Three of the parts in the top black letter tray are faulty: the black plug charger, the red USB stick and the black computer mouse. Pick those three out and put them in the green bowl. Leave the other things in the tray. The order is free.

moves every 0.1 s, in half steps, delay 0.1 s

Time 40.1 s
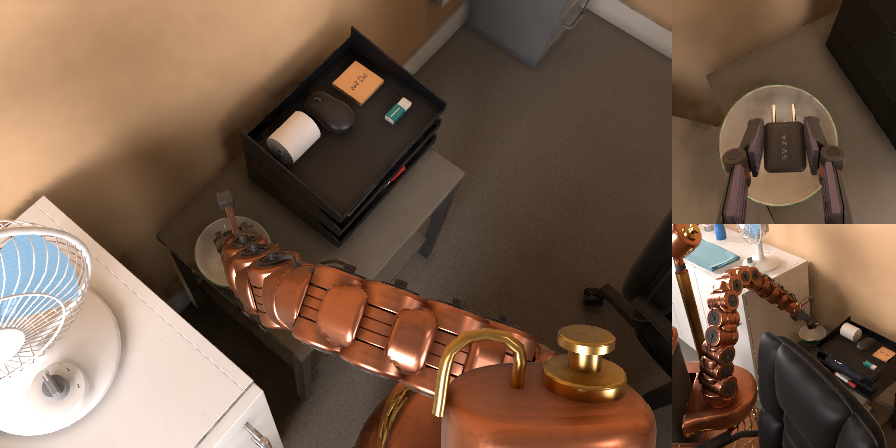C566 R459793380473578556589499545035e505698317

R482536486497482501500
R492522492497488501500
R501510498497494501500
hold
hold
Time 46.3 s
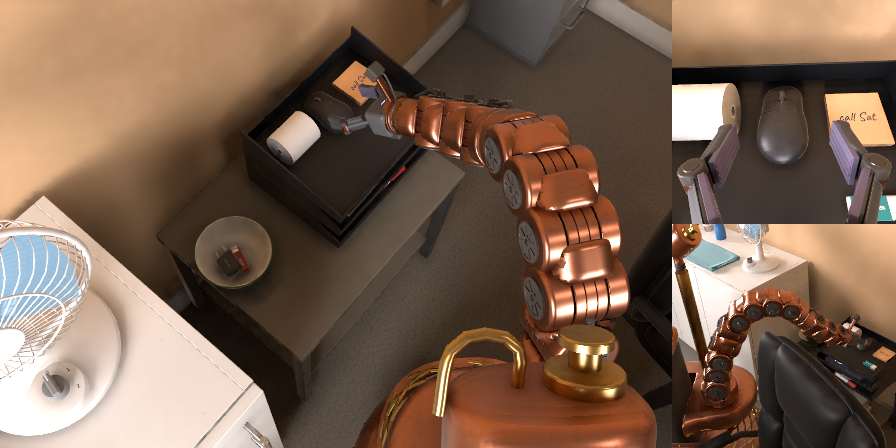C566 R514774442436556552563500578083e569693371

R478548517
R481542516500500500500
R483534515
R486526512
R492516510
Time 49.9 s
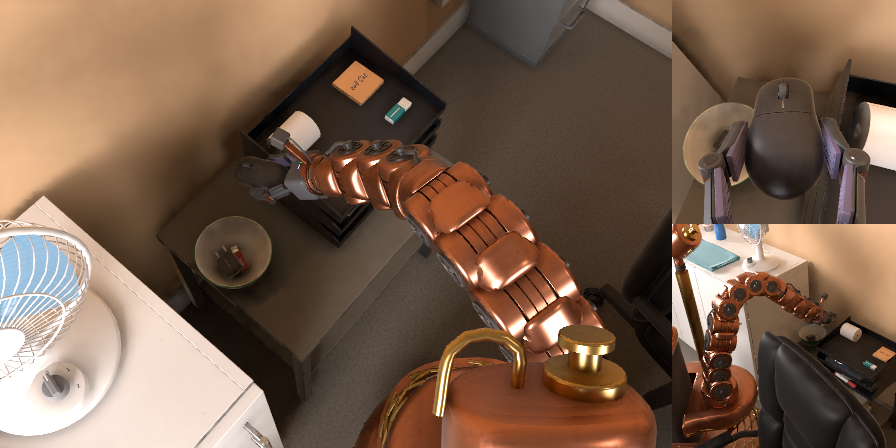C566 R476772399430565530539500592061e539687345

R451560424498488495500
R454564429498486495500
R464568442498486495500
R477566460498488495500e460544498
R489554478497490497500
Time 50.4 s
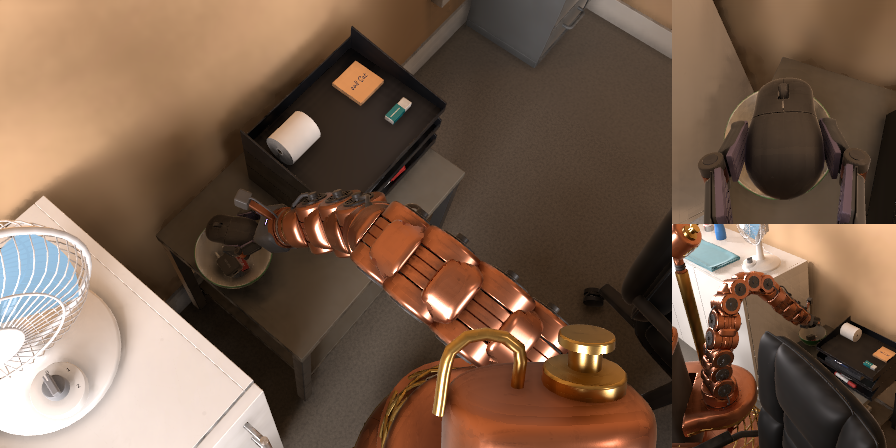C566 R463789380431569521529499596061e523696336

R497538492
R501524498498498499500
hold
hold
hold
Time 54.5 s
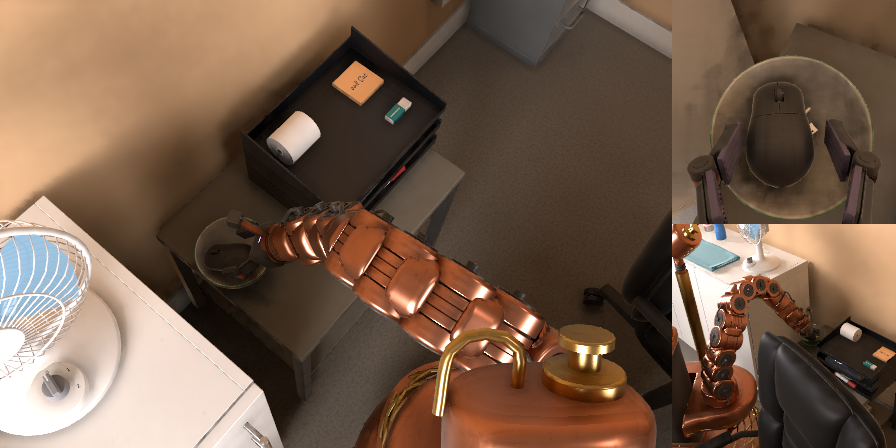C566 R462800379435574516524500597071e519701339

R519402495503500514500e552438474
R534416492504500517500e552452469
R543438490503500519500e548470472
R536460491502500516500
R524478495501500509500
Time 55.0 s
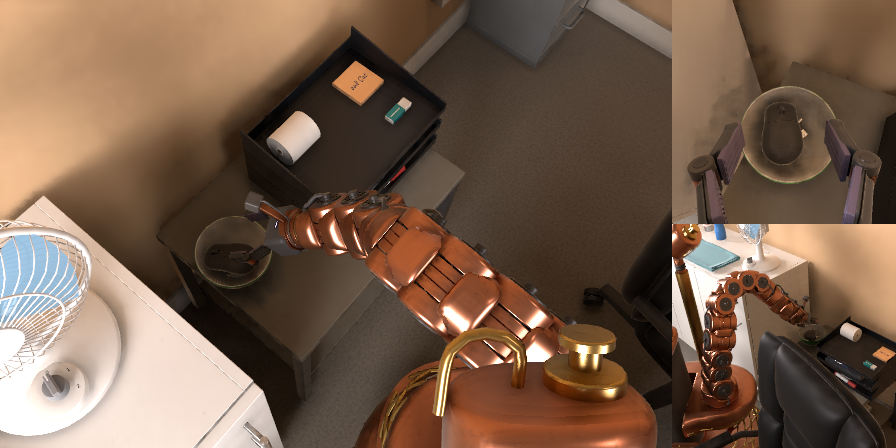C566 R470778377425563519525500597071e532690331

R512494496500498504500
hold
R502500501
hold
hold
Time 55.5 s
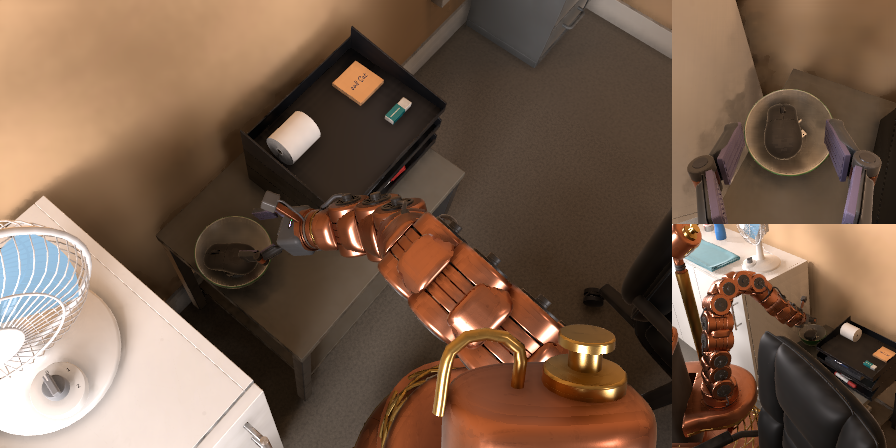C566 R472776376423561519524500597071e533690330

hold
hold
hold
hold
hold
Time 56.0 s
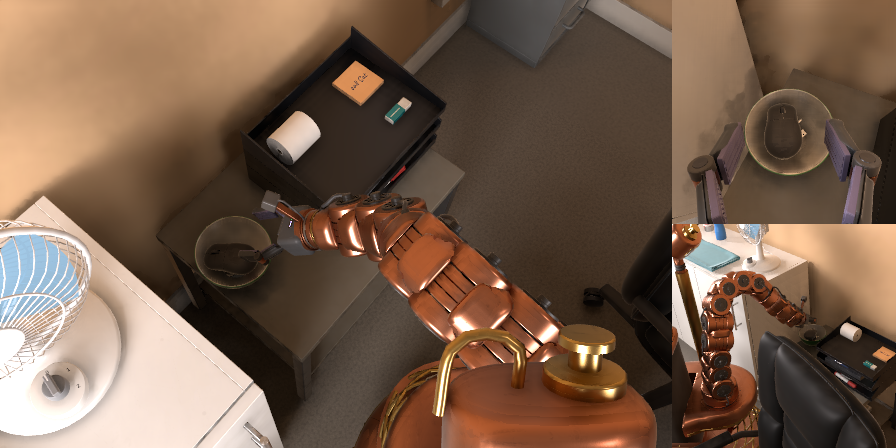C566 R472776376423561519524500597071e533690331

hold
hold
hold
hold
hold
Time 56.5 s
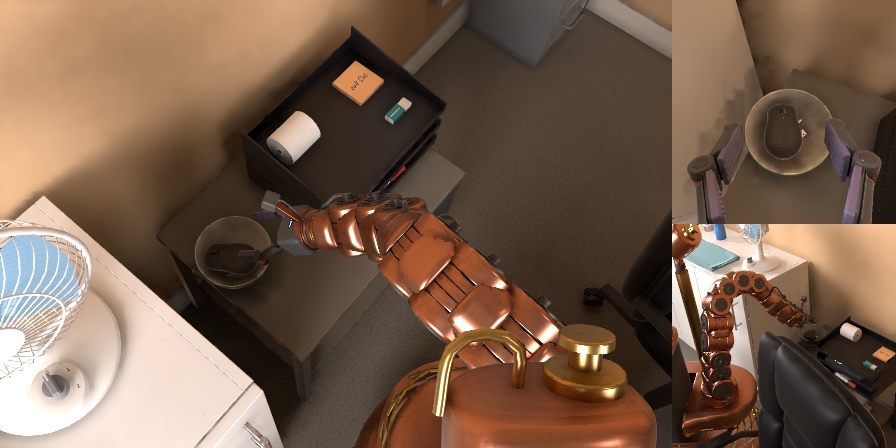C566 R472776376423561519524500597071e533690331

done
